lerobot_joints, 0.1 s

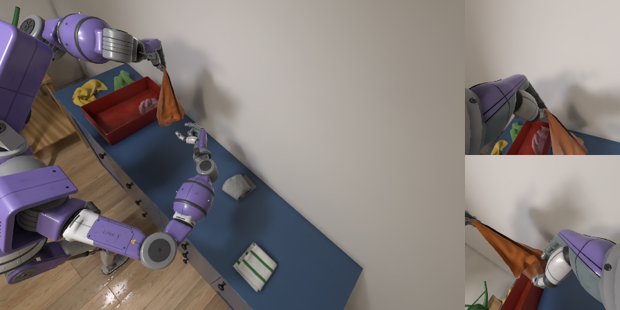R joints 85 66 -59 93 150 -41 7, 546 -174 269, -17 96 -21, 99 17 -1, 25, tips 15 19 124, 15 74 126, 7 44 74, -10 40 66. L joints 149 3 -85 74 65 -106 101, 577 -39 463, 33 -5 -94, -77 -59 -24, 0, tips 13 -42 124, 17 -52 126, 7 -45 63, -10 -44 56. Torso joints 419. Base. Camera 180 -614 1000, 49 26 -83, 67 -73 16
{"right_j1.pos": 84.7, "right_j2.pos": 66.4, "right_j3.pos": -59.0, "right_j4.pos": 93.1, "right_j5.pos": 150.4, "right_j6.pos": -40.6, "right_j7.pos": 7.1, "right_grip.pos": 26, "right_thumb_x.pos": 15.3, "right_thumb_y.pos": 19.5, "right_thumb_z.pos": 124.3, "right_index_x.pos": 15.1, "right_index_y.pos": 74.4, "right_index_z.pos": 125.5, "right_middle_x.pos": 6.5, "right_middle_y.pos": 43.6, "right_middle_z.pos": 73.9, "right_ring_x.pos": -10.1, "right_ring_y.pos": 40.3, "right_ring_z.pos": 65.7, "left_j1.pos": 149.2, "left_j2.pos": 3.1, "left_j3.pos": -84.8, "left_j4.pos": 73.5, "left_j5.pos": 64.9, "left_j6.pos": -106.1, "left_j7.pos": 100.8, "left_grip.pos": 0, "left_thumb_x.pos": 12.7, "left_thumb_y.pos": -42.2, "left_thumb_z.pos": 124.1, "left_index_x.pos": 16.5, "left_index_y.pos": -51.9, "left_index_z.pos": 125.7, "left_middle_x.pos": 6.7, "left_middle_y.pos": -44.9, "left_middle_z.pos": 62.6, "left_ring_x.pos": -9.9, "left_ring_y.pos": -43.5, "left_ring_z.pos": 55.5, "t1.pos": 419.3, "forward.pos": 0.0, "left.pos": 0.0, "turn_left.pos": 0.0}

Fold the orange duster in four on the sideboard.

{"right_j1.pos": 84.2, "right_j2.pos": 66.4, "right_j3.pos": -58.6, "right_j4.pos": 93.2, "right_j5.pos": 150.7, "right_j6.pos": -40.4, "right_j7.pos": 6.6, "right_grip.pos": 26, "right_thumb_x.pos": 15.5, "right_thumb_y.pos": 19.2, "right_thumb_z.pos": 124.6, "right_index_x.pos": 15.1, "right_index_y.pos": 73.8, "right_index_z.pos": 125.5, "right_middle_x.pos": 6.5, "right_middle_y.pos": 43.7, "right_middle_z.pos": 74.0, "right_ring_x.pos": -10.2, "right_ring_y.pos": 40.6, "right_ring_z.pos": 65.1, "left_j1.pos": 149.2, "left_j2.pos": 3.1, "left_j3.pos": -84.8, "left_j4.pos": 73.5, "left_j5.pos": 64.9, "left_j6.pos": -106.1, "left_j7.pos": 100.8, "left_grip.pos": 0, "left_thumb_x.pos": 17.2, "left_thumb_y.pos": -62.7, "left_thumb_z.pos": 115.6, "left_index_x.pos": 20.2, "left_index_y.pos": -30.0, "left_index_z.pos": 116.3, "left_middle_x.pos": 6.7, "left_middle_y.pos": -44.1, "left_middle_z.pos": 63.2, "left_ring_x.pos": -9.9, "left_ring_y.pos": -42.9, "left_ring_z.pos": 55.8, "t1.pos": 419.3, "forward.pos": -0.1, "left.pos": -0.1, "turn_left.pos": 0.0}
